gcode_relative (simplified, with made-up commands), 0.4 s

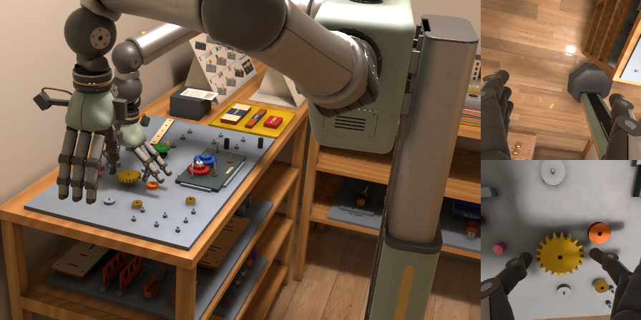R 594 -122 52, -1 0 -100, -99 13 1, 76, tips 0 -48 145, 23 103 129, 0 46 147, -23 103 129. L 447 393 326, 0 0 -100, 0 -100 0, 126, tips 0 76 145, 23 -74 147, 0 -74 147, -23 -74 147. Base. Camera 48 1259 806, 16 -89 -43, -98 -21 6

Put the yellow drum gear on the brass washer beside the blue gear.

T1 G91 G1 X0.1 Y-1.5 Z0.2 A0.0 B0.0 C0.0 S75.8
